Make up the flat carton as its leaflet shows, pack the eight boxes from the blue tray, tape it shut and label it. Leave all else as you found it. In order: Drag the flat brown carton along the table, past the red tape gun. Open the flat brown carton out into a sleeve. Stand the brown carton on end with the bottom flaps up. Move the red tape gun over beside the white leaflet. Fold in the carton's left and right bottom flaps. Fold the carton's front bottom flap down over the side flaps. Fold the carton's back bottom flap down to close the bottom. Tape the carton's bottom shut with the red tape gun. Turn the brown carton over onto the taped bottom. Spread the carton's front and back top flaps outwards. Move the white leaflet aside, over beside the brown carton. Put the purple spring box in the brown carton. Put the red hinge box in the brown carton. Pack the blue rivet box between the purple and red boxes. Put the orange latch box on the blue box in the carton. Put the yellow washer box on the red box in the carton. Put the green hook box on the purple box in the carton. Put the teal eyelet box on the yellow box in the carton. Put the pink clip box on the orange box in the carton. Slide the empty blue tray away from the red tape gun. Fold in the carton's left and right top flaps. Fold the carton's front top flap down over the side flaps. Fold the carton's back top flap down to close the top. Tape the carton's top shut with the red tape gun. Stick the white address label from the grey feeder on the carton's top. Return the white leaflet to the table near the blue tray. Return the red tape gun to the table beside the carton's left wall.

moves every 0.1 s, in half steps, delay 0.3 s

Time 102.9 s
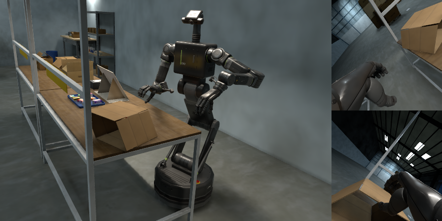C519 R471621670451561438462421451045t515517625i521576626m504577625r488577622l473579609e490631788 L557614594491600496587510548068t515495624i521412625m504411625r487411622l473409609e642576655

R456546480
R462532475
R468518469
R472504468e485490468
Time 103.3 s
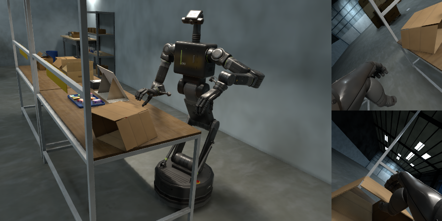C519 R465627667452561438463421451045t515517625i521576626m504577625r488577622l473579609e489631787 L557614594491600496587510548068t515495624i521412625m504411625r487411622l473409609e642576655

R475502471
R483500483
hold
hold
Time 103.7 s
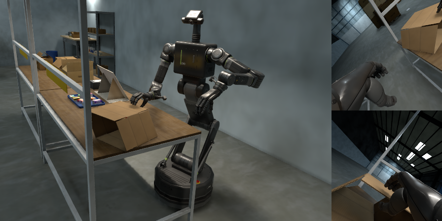C519 R458632661452561437463421451045t515517625i521576626m504577625r488577622l473579609e487630782 L557614594492600496587510548068t515495624i521412625m504411625r487411622l473409609e642576655

hold
hold
hold
R501498502
